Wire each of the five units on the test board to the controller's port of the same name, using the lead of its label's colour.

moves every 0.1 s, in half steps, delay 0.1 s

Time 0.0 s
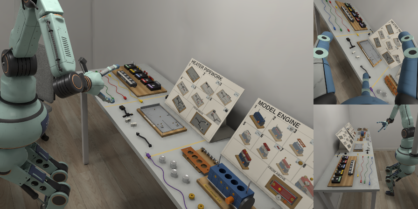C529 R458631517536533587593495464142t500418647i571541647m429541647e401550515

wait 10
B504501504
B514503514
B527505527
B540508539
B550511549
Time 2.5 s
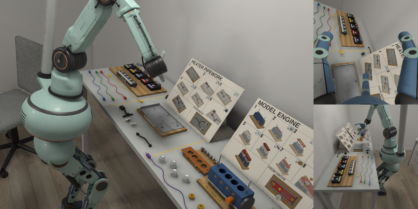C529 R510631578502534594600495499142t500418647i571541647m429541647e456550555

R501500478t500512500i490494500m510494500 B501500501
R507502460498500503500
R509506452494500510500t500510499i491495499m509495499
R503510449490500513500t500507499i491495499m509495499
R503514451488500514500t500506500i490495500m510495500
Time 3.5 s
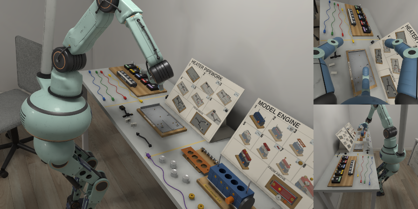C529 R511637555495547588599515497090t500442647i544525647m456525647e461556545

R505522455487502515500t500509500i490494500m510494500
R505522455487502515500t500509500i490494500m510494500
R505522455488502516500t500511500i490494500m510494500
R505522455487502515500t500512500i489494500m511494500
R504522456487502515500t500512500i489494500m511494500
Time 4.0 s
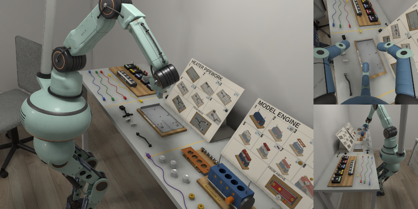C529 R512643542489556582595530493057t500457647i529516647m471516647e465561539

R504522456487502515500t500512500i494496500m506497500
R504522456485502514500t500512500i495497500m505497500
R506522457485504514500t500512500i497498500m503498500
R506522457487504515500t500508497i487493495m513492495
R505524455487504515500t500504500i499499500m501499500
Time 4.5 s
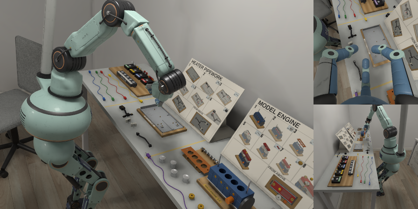C529 R513650530483564575590542485029t500476647i519511647m481511647e469567533

R505524455486504513500t500510496i488493494m512493494
R504524456486502513500t500519491i479488486m521488486
R503524458485502514500t500498502i505503502m495503502
R506524457485504514500t500491505
R506524457486504513500
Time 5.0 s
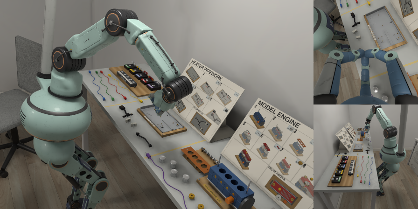C529 R514656517476570567583551476008t500485644i510505643m490505643e472575528

R503526458486504513500
R503526458483504513500
R504526456483506513500
R505528459484506512500
R502530460484504512500
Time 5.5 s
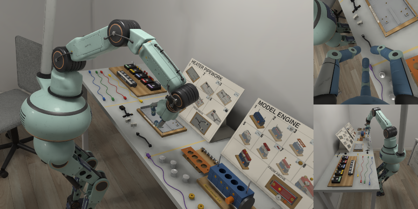C529 R515664505469576558574557465025t500479647i518510646m482510646e475583523

R502530460484504512500
R503530463484504512500
R502534464484504512500
R501536466484506512500
R500540468483506513500
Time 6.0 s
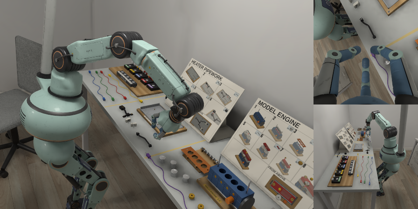C529 R515672494463579548566559453025t500479647i518510646m482510646e479593518

R500542472484504512500
R498542478489502507500
R496540482493502505500
R497534485
R498528487
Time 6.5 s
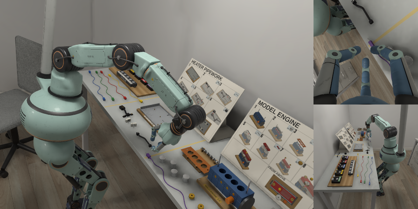C529 R515684488457581541559559445025t500479647i518510646m482510646e481603516

R499516493
hold
hold
hold
R486520517
R472542533
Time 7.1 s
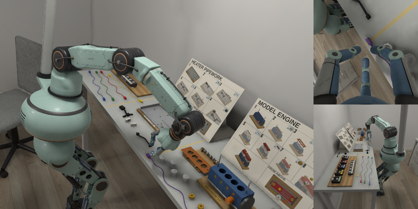C529 R514687487458581541559559445025t500479647i518510646m482510646e481603516

R471548532
R477546524
R488538514
R494528506t500505500i496498500m504498500
R499516502
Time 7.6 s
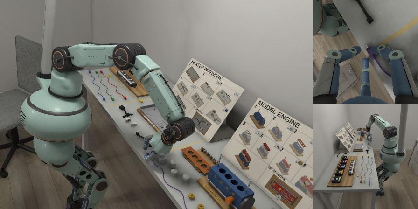C529 R508699493457581541559559445025t500479647i518510647m482510647e481602517

R500508500t500505500i496498500m504498500
Rt500505500i496498500m504498500
R500504500t500505500i496499500m504499500
Rt500505500i500501500m500501500
Rt500505500
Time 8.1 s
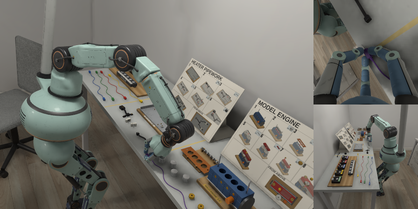C529 R508700493458581541559559445012t500487647i513506646m487506646e482602517

Rt500502499i496500499m504500499
R500504500t500505497i491497497m508497497
R500498500
R500486500t500505497m508497496
R498472499t500504498i490496496m510496496
R498456499i489496494m511496494
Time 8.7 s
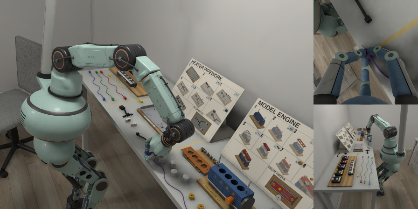C529 R508699493458581541559559445006t500493645i512505646m488505646e481600518

R500458500t500503498i487496493m512495494
Rt500504498i486496492m513495493
R500496500t500505498i485496492m514495493
Ri484496491m515495492
Rt500506497i483495490m516494491
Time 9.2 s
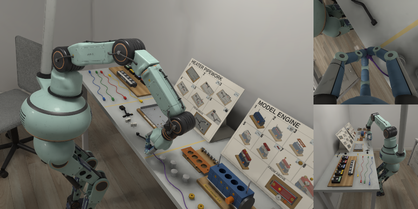C529 R508692493458581541559559445005t500494644i512504646m488505646e480597519

Ri482495489m518494490
R502476497499500497500t500507496i481494488m519493489
R507434488497500489500i480494488m520493489
R506404485496498482500t500508496i479494487m521493488
R505394487497498477500t500508495i477493486m522492486
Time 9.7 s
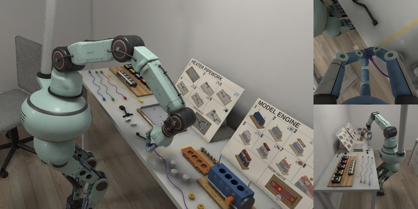C529 R509683491462584539562555444004t500495644i511504646m489504645e476587520

R503394490497498477500
R498396496496496479500t500507496
R492394502496498479500i477494486m522493487
R488394505496498482500t500506497
R489394503496496482500m523493486
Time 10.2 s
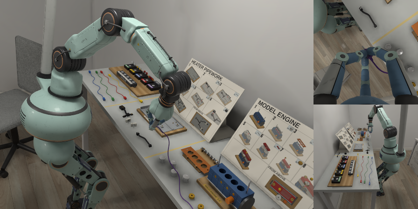C529 R509653490480592535573538444003t500496644i511504646m489504645e464565529

R493394501496496482500
R494396499496498482500i477495486m522494487
R495394497495496481500
R500396488495496481500t500505497
R509400480496496479500
